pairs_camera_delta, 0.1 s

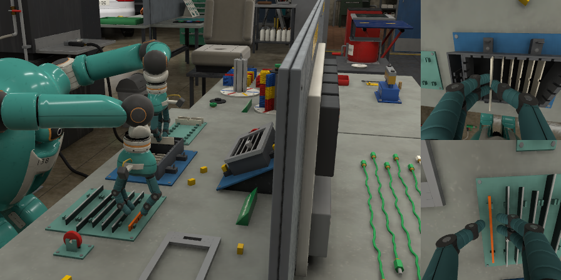R -171 158 1123, -6 94 33, -97 -13 20, 19, tips 0 -19 145, 12 17 147, -12 17 147. L -156 -11 1491, 1 91 42, -25 41 -88, 0, tips 0 7 144, 12 -7 146, -12 -6 146. Base. Camera 554, 0 -95 -32

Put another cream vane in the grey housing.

R: position x=+0 y=+0 z=+0 grip=+1 thumb thumb_x=+0 thumb_y=+0 thumb_z=+0 index index_x=+0 index_y=+0 index_z=+0 middle middle_x=+0 middle_y=+0 middle_z=+0 | L: position x=+0 y=+1 z=+0 rotation rx=+0.4 ry=-0.6 rz=+1.9 grip=+1 thumb thumb_x=+0 thumb_y=-21 thumb_z=-12 index index_x=+0 index_y=+18 index_z=-9 middle middle_x=+0 middle_y=+21 middle_z=-11
